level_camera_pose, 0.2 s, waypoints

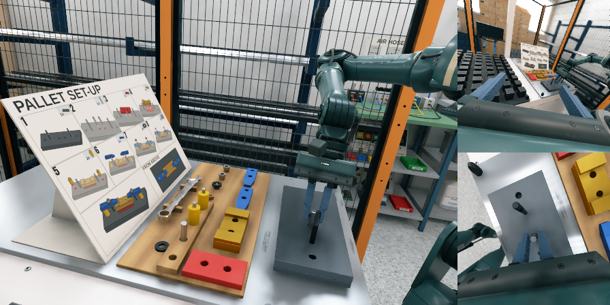R 201 321 506, -14 94 -32, -93 -1 38, 18. L 370 89 -32, -72 7 70, 70 -3 72, 110. Base. Camera 376, 3 37 93, 100 -8 0
R550580377486594468407499538018 L592522242428507570570497572110 B500500500

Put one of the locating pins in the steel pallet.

R550580376486594468407499538025
